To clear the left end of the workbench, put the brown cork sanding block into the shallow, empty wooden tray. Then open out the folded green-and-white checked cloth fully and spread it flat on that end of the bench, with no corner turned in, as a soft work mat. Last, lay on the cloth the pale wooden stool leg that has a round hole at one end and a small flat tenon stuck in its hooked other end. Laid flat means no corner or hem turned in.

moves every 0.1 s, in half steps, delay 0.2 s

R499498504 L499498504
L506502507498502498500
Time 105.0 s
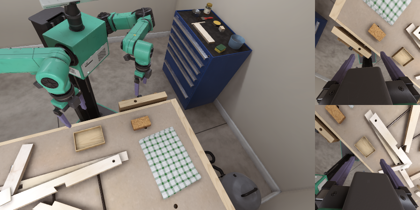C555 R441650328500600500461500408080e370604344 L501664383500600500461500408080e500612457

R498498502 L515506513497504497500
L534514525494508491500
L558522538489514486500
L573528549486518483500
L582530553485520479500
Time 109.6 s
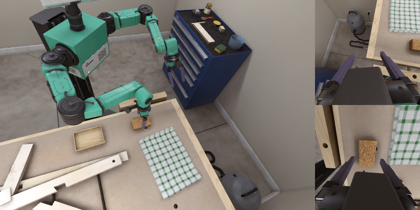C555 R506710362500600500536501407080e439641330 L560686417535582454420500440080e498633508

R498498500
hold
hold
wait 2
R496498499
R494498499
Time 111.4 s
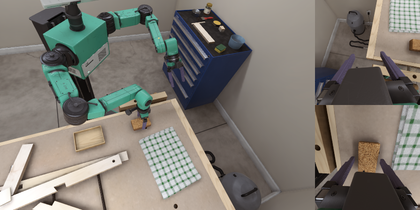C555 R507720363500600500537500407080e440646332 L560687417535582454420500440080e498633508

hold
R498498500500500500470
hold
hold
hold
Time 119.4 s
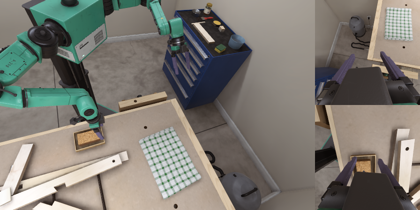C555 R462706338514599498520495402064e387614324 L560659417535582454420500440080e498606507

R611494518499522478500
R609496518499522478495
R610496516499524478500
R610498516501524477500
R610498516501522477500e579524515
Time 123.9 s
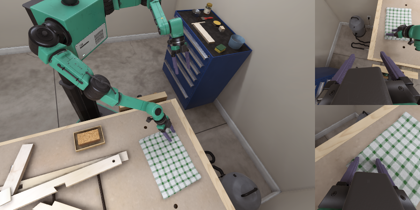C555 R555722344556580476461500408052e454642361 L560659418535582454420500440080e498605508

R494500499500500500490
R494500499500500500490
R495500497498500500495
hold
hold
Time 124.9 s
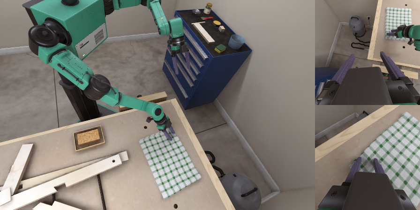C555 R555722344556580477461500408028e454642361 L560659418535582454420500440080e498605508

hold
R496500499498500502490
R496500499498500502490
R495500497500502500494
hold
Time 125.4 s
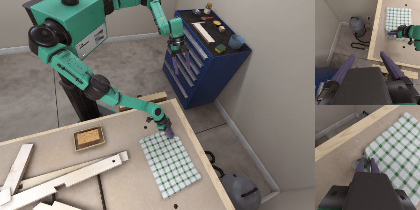C555 R555722344555580476461500408018e454642361 L560659418535582454420500440080e498605508

R495500497500500500500
hold
R493500497500500500494
R493500497500500500494
R493502497500500500495
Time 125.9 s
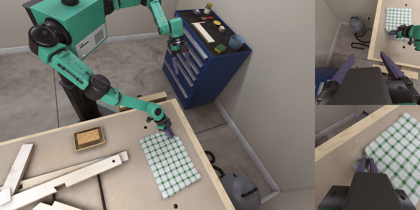C555 R555722344556579476461500408003e454642361 L560659418535582454420500440080e498605508

hold
hold
hold
R496500499
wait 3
Re500514516
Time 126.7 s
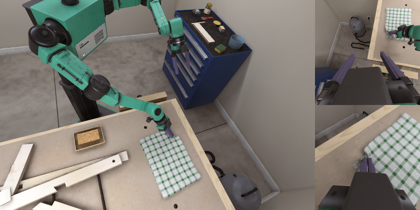C555 R555722344556579477461500408002e454642361 L560659418535582454420500440080e498605508

Re498520525
Re498518527
Re500516529
Re500514529
Re503510530
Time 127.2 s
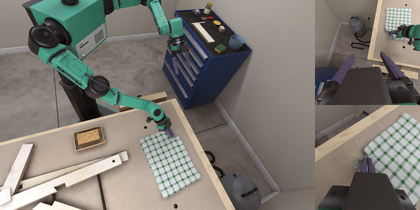C555 R555722344556580477461500408002e453645364 L560659418535582454420500440080e498605508

Re507506531
hold
Re511498528
hold
Re513492530
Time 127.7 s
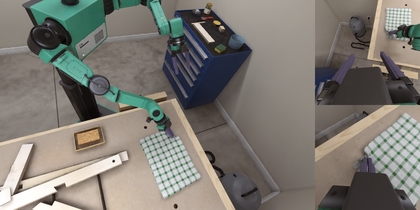C555 R555722344556579477461501408002e453648371 L560659418535582454420500440080e498605508

hold
R492502502e516486527
hold
R494494508 L493500497
R493478504 L485504495
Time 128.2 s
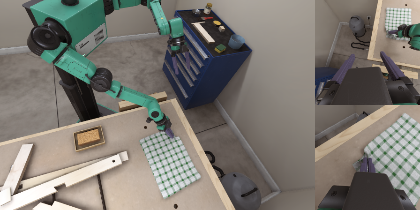C555 R555722344556579477461501408002e456646377 L560659418535582454420500440080e498605508

R493454497 L473512492498498498500
R491436496e477528507 L462518488497496497500
R485424497498500498500e476526512 L447524483497496495500
R479420499 L438530481495496495500
R474416496497500497500 L434534480493496497500
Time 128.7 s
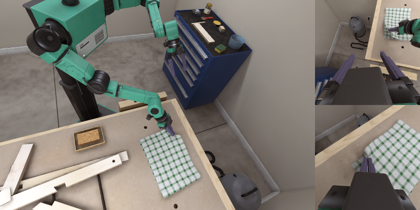C555 R553710344556579476461500408002e449654378 L552663415537580454422501438080e497607510

R468416493498500492500 L433536478495496497500
R461414491496500491500 L435534476495496495500
R455412490496500491500 L435534474495496495500
R451410491496500491500 L436532472493494495500
R451410491496500491500 L438532469493494495500
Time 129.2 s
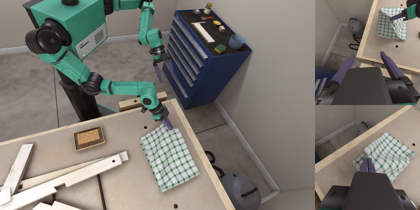C555 R545690342560575474461500408002e442660380 L537672410542577452424501435080e496613511

R450410489496500491500 L441534466495494495500
R448410489496500491500 L442534462495496495500e515536460
R446412490496500491500 L443532458494494493500e517536451
R446414490496500491500 L445532457494494493500
R442416491496500491500 L447532455495494495500
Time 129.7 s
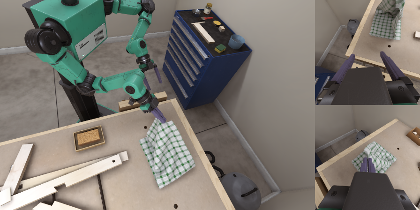C555 R530664339567568471461500408002e435665382 L520682400549572450428500430080e500624501

R440414491496500491500 L448532454495494495500
R440416491496500491500 L449530456494494493500
R440416491496500491500 L449530458495494495500e495542435
R444422490498500492500 L456526461495494495500e493534442
R451430491499500494500 L464522469
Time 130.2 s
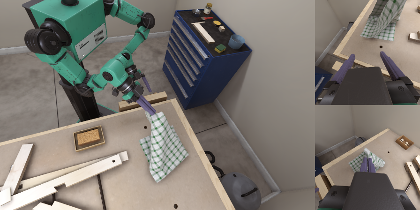C555 R514643336573561469461500408002e435665380 L506691388555567450432500426080e500637485

R464446494497500495500e526486496 L475514479497498497500
R477466499e518490500 L483508489498498498500
R488482503 L491504496
hold
hold
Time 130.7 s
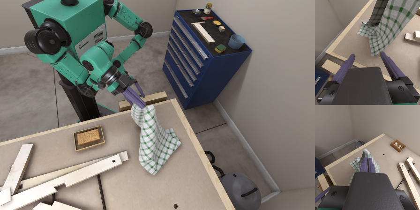C555 R506631335575558468461500408002e439662379 L500694382558564450435500424080e498642476

hold
hold
L498498502
hold
hold
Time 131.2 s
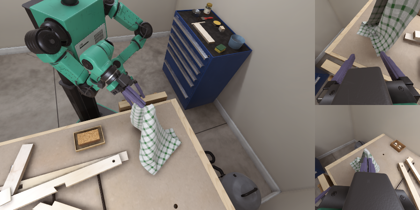C555 R506631335575558468461500408002e439662378 L500695382558564450434500424080e498642477

L498498502
hold
hold
hold
hold
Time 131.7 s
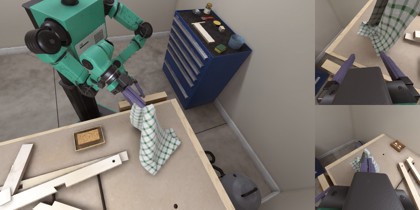C555 R506631335575558468461500408002e439662378 L500694383558564450434500424080e498642477

hold
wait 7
L498500498502504500500
L499504494502510500496
L503508485504518501500
L504512481507526503493
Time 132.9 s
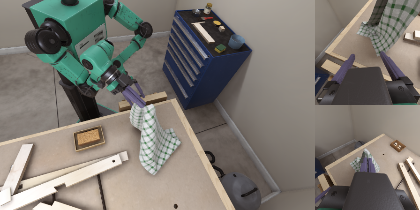C555 R506631335575558468461500408002e439662379 L500695382557565449433501426080e498641477

L503516477509532502500
L504518474509536502496e516470498
L504518474509536504500
L504518474511536504497
L502518475511536504500
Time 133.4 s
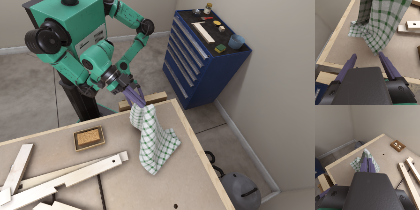C555 R506631335575558468461500408002e439662378 L502699376541569441416504447069e502635477

L502516475509536502497
L503516477509536502500
L503518477509536504496
L503518477511536504500
L503518479511536504497
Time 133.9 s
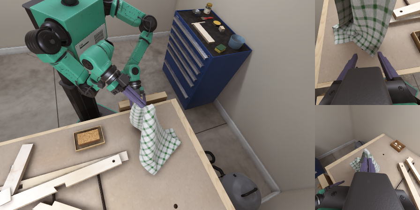C555 R506631335575558468461500408002e439662378 L503704369518576438403505478059e504627472

L501518479511534504500
L502514481509532502500
L503506487504520501500e493474463
Le498514500
Le501536520
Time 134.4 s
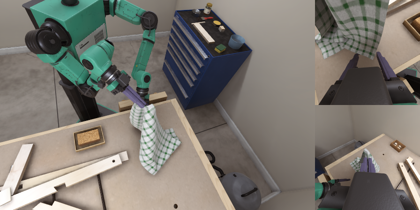C555 R506631335575558468461500408002e439662379 L505709363497581442400503509056e504616457

Le498544527
Le494550528
Le490554527
Le485558524
L498500500500502498496e482556519
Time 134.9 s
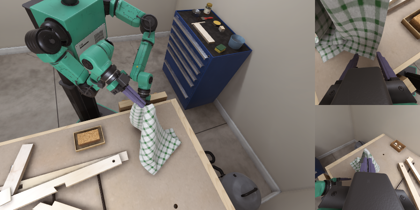C555 R506631335575558468461500408002e439662379 L505709363496582442401503510056e503628464

L501506496504512499500e488528491
L505516485508524500494
L502524475509530502500
L499532469507526503500
L493534471504518501500
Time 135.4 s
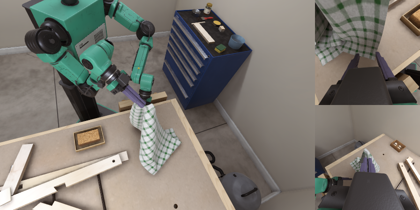C555 R506631335575558468461500408002e439662379 L505712360489584446402502522050e500633459

L491532478
L490528484
L493522487
L496516493
L498512498
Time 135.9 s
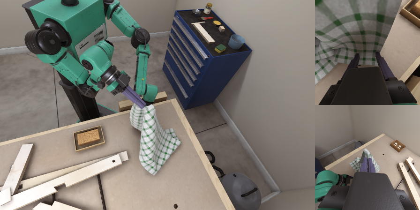C555 R506631335575558468461500408002e439662378 L504720354482585450405499533050e494637448

L498506502
L498502502
hold
hold
hold
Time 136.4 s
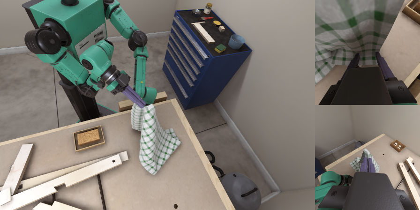C555 R506631335575558468461500408002e439662379 L504723352483585450405500532050e491639446

L499502504500500500490
L499502504500500500490
L499502504502500500490
L499502504502500500490
hold
hold
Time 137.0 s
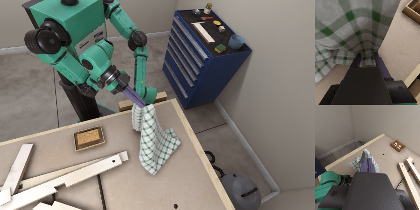C555 R506631335575558468461500408002e439662379 L504723352482585450405500532040e491639445

L498502502500500498490
hold
L497502505
L497502505500500500490
hold
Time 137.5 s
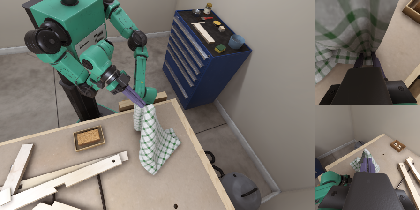C555 R506631335575558468461500408002e439662379 L504723352483585449405500533025e491639446

L501502504502500500497
hold
L498502502
hold
L498502502500500500494
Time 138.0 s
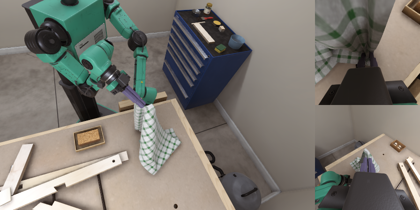C555 R506631335575558468461500408002e439662379 L504723353483585450405500533013e491639446

L498502502500500500494
L499502504500500500495
hold
hold
hold
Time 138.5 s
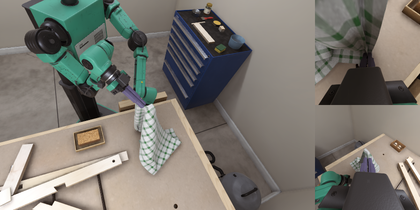C555 R506631335575558468461500408002e439662379 L504723352482585450405500533002e491639446

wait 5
R498496500502502498500 L503496505500498498500
R498494500505508495500 L510488508497498497500
R496492501510514491500 L523474509495496495500
R493490504514520489500 L532462513492492494500e528478533
R490488502516526488500 L537454516490490492500
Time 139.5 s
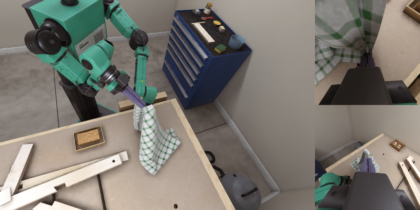C555 R506630334575557466456505410002e440661380 L507721353485584448405502531002e494638449

R490486502518528488500 L539450516488490492500
R492486500519528485500e504498507 L540450515486492493500
R493488497519528485500e499502496 L540450513486492493500
R491488498519528485500e502500498 L540450513488490491500
R491488498519526485500e504498499 L540450513490490490500
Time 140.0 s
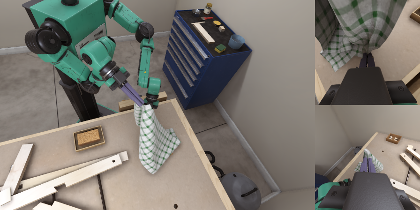C555 R504627334572554457437525427002e441661383 L518708357496579438403512522002e501632460

R492486500519526483500e503498495 L540446515490492490500
R490484500519526483500e504498501 L540444515488492491500
R490482500516526482500e508494508 L540444513489494488500
R492480502516526482500e507496503 L540440513491496486500
R494480501516526480500e505496495 L540438513491496486500
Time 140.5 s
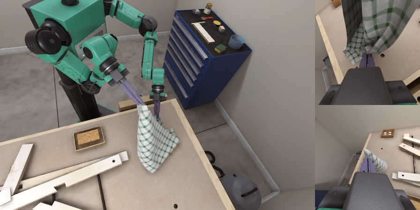C555 R502624333569552450428545447002e441660383 L528696360507573432403521513002e504629469

R494478499517524478500e505496497 L540436513490498484500
R494476499517522476500e505496497 L540432511492498481500
R494472501515522474500e504496491 L538430512492500481500
R495472503513522475500e505496497 L536430512492500483500
R492474502513522476500 L538428512494500481500
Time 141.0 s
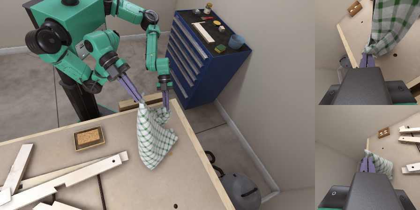C555 R501618334566546441431568475002e443659382 L540677364519564426408538509002e505624478

R494474501515522476500 L537430510494500481500
R494472501515524474500e511490502 L538430512494500481500
R492472502515524474500e508492488 L538428512492500481500
R492474502515522476500e511492493 L535428510492502481500
R492476502515522476500 L535428510494500481500
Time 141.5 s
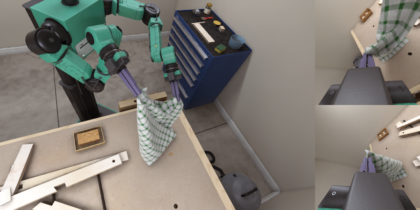C555 R500611334563539433445584498002e446657383 L551658367529555422416553506002e506618483

R492474502515522474500 L538430512494500481500
R492474502513522475500e514488497 L538428512493500479500
R492474502513522476500e515486484 L536426512491500479500
R492472500513524476500e516482490 L535428510494500481500
R492470500515522474500e517480504 L533426511494500481500
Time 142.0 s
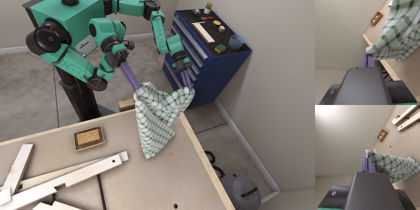C555 R499605334556535425467593519002e450654383 L562639369538544418426568502002e506613486

R490468502512522473500e519480510 L529422510493498479500
R491464504510522473500e521478510 L525420509495496479500
R491458506510522473500e522474507 L520416508495496479500
R489454507508522472500 L515414505495494477500
R489450507505522470500 L511414504497492476500
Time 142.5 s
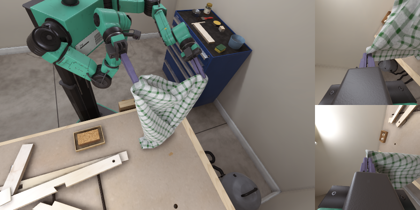C555 R497596335548532418496594534002e455647384 L570619372546532417440580498002e506607487

R489448505505522470500 L509412502497492476500
R489446505506522472500 L507410503496492474500
R489446507506522472500e524460486 L504408501496492474500
R487446507503522470500e521458475 L505408503497492476500
R487446505503522470500e519458483 L505408503497492476500
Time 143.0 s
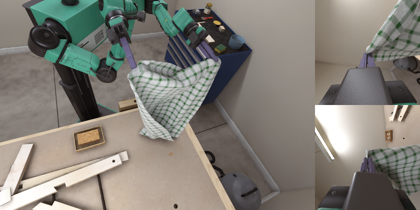C555 R495582337538525411528589537002e462637385 L573595373557518420460591491002e506604485

R487446507505522470500e518454498 L504408501496492474500
R488446509506520472500 L504408501496492474500
R490450509504520474500 L503414503497494476500
R489456507502518475500 L503422505497494480500
R491468504502514481500 L500444502498494484500e497480486
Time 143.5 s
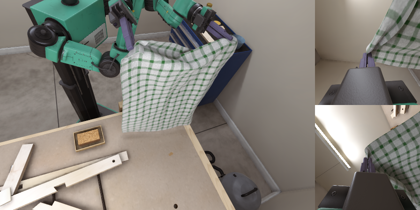C555 R493568339525522406557576533002e466625384 L575571373565502424482597487002e506598481

R492478502502508489500 L498464500498496490500e498488490
R494490499501504494500 L498482498
R496496499 L498492498500500498500
hold
hold
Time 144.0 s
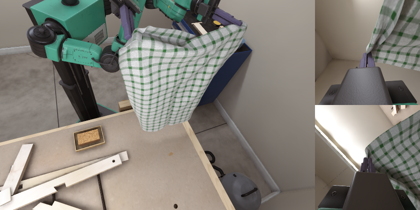C555 R492563340520521404566569529002e468620384 L576563373567496426489598485002e506595479

hold
hold
L494498501
R493500497 L494498499
hold
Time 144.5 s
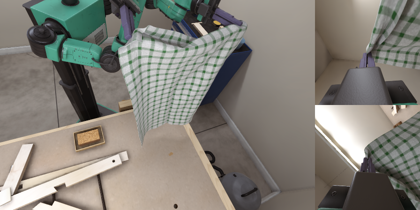C555 R492563340520521404566569529002e468620384 L576563374567496426489598485002e506596479

R496498499
hold
hold
hold
hold
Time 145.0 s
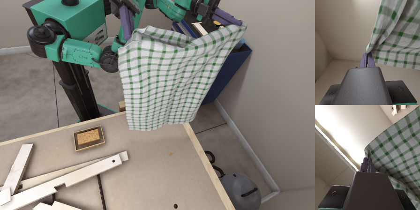C555 R492563339520521404566569529002e468620384 L576563373567496426489598485002e506596479

hold
hold
hold
hold
hold
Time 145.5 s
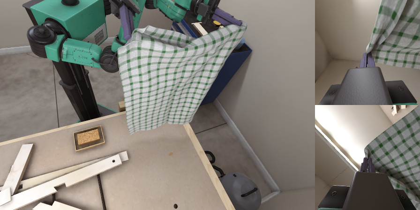C555 R492563339520521404566569529002e468620384 L576563373567496426489598485002e506596479

hold
hold
hold
hold
hold
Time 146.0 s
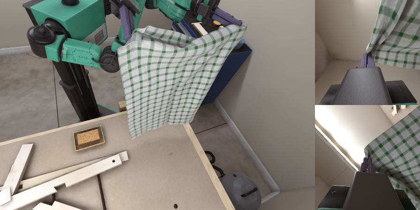C555 R492563339520521404566569529002e468620384 L576563373567496426489598485002e506596479

hold
hold
hold
hold
hold
